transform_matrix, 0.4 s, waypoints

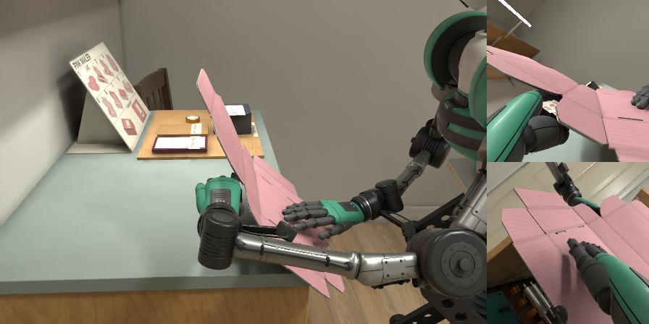R 376 86 795, 63 25 -74, 54 55 64, 32, tips 55 104 74, 27 144 96, 5 158 96, -18 148 93, -40 123 86. L 532 205 930, 13 -70 -70, -13 69 -71, 0, tips 32 -78 94, 28 -110 121, 5 -40 64, -10 -38 59, -22 -37 55. Base. Camera 381 1004 1347, 14 -92 -36, -99 -16 1
right matrix: -0.566 0.536 0.626 0.376 0.798 0.548 0.252 0.086 -0.208 0.642 -0.738 0.795; gripper: 0.032; thumb: 0.055 0.104 0.074; index: 0.027 0.144 0.096; middle: 0.005 0.158 0.096; ring: -0.018 0.148 0.093; little: -0.040 0.123 0.086
left matrix: -0.983 -0.131 0.131 0.532 -0.185 0.688 -0.702 0.205 0.002 -0.714 -0.700 0.930; gripper: 0.000; thumb: 0.032 -0.078 0.094; index: 0.028 -0.110 0.121; middle: 0.005 -0.040 0.064; ring: -0.010 -0.038 0.059; little: -0.022 -0.037 0.055
base: 0.000 0.000 0.000

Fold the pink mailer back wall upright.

right matrix: -0.606 0.705 0.369 0.366 0.787 0.598 0.152 0.082 -0.113 0.383 -0.917 0.795; gripper: 0.017; index: 0.028 0.142 0.098; middle: 0.005 0.149 0.107; ring: -0.017 0.141 0.102; little: -0.040 0.122 0.086
left matrix: -0.983 -0.142 0.118 0.524 -0.185 0.781 -0.596 0.210 -0.008 -0.608 -0.794 0.912; thumb: 0.033 -0.078 0.094; index: 0.029 -0.108 0.121; ring: -0.010 -0.037 0.059
